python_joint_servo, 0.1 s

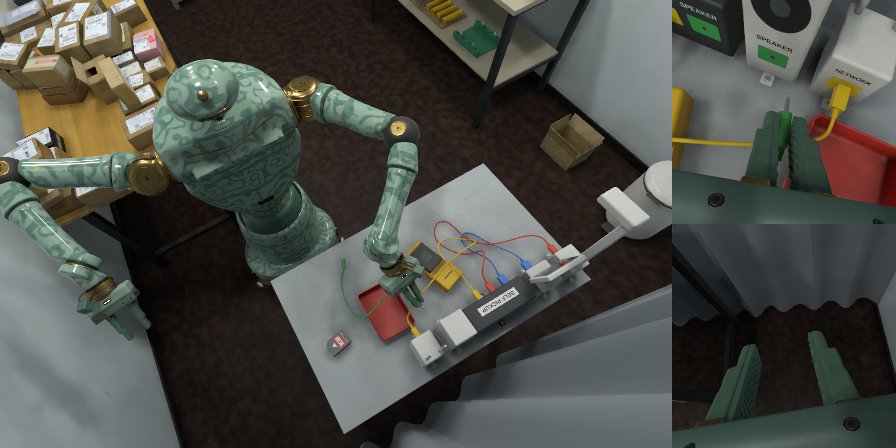R joints 50 121 -52 133 83 -24 -143, 445 -443 178, 74 10 -67, 13 -99 0, 40. L joints 110 34 -113 84 -145 66 63, 716 241 81, 66 15 -74, 21 -98 -1, 10. Torso joints 227. Base. Camera 886 27 1104, -43 12 -90, 47 88 -11
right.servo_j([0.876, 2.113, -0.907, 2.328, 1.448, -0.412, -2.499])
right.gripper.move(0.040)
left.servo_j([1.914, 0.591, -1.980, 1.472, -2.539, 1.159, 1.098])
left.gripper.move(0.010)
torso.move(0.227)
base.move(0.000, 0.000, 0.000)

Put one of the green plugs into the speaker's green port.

left.servo_j([1.843, 0.658, -1.946, 1.383, -2.445, 0.933, 0.934])
left.gripper.move(0.005)
